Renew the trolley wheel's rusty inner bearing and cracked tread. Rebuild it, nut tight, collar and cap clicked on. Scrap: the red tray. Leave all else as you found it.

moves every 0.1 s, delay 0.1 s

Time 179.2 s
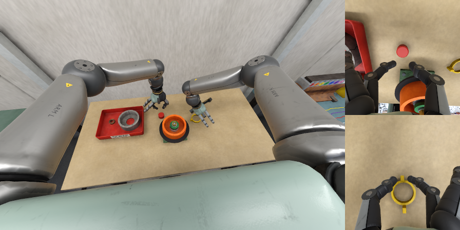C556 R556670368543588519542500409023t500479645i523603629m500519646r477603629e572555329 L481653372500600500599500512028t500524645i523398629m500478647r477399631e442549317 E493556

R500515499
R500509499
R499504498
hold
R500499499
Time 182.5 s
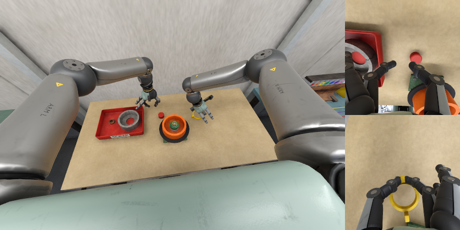C556 R555659368542588520542501409003t500490643i523578645m500510646r477579644e575547329 L467652376500600500599500512028t500524645i523398629m500478647r477399631e435548316 E493556

R477458480500505499500e476461500
R469468475500507500500e463464499
R463475470500509500500e455468497
R460481468499509500500e452472494
R460484468499509500500e453479492
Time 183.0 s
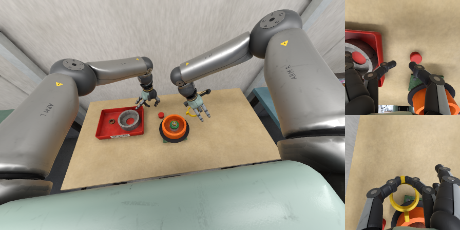C556 R542638357544588516532501405003t500490643i523577645m500510646r477579644e562526329 L467652377500600500599500512028t500524645i523398629m500478647r477399631e435548316 E493556

R461485467500509500500e456483490
R461487468500509500500e458485488
R465492470500508500500e464494490
R470498474500507500500e473503494
R480504483
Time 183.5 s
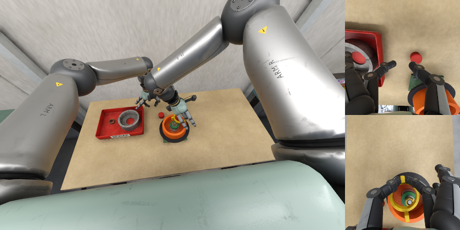C556 R520631339547588508515501401003t500490643i523577645m500510646r477579644e537517323 L467652377500600500599500512028t500524645i523398629m500478647r477399631e436548317 E493556

R491507492499502500500
R498506497
hold
hold
hold
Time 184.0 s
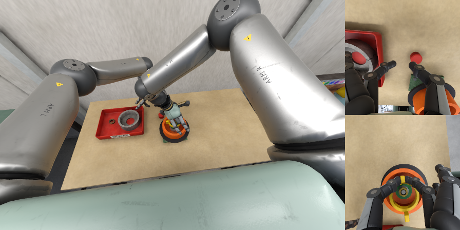C556 R515634336547588506512500401003t500490643i523577645m500510646r477579644e534519323 L467652377500600500599500512028t500524645i523398629m500478647r477399631e435548316 E493556

hold
hold
R501499499
R502499500 L501499498
hold
hold
